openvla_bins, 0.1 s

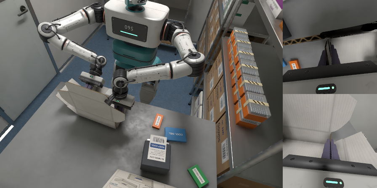R -320 50 878, -35 90 -26, -93 -31 17, 2. L -115 126 850, -12 73 67, -93 -31 17, 10. Base. Camera 786, 7 -64 -77

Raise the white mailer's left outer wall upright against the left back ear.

128 128 128 128 128 128 1 128 128 128 128 128 128 1 128 128 128
